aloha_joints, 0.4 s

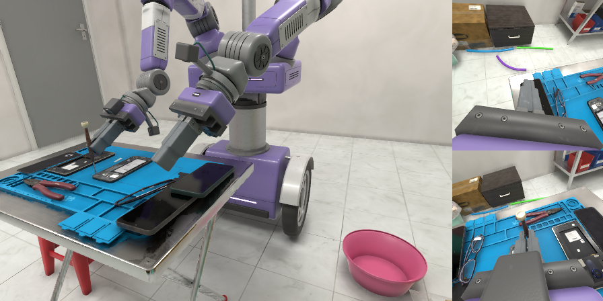R joints -18 75 -20 90 29 -39 -11, 658 -108 76, 84 -13 -53, -16 -99 0, 7. L joints 26 77 38 55 124 -15 -12, 753 169 121, 70 -31 -64, -40 -92 0, 0. Torso joints 13. Camera 1045 421 272, -84 -42 -35, -44 90 -4
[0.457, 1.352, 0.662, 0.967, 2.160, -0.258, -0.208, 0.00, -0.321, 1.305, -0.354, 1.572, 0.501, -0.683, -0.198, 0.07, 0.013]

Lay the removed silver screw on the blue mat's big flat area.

[0.457, 1.352, 0.662, 0.968, 2.160, -0.258, -0.207, 0.00, -0.235, 1.261, -0.315, 1.606, 0.244, -0.682, -0.146, 0.00, 0.013]
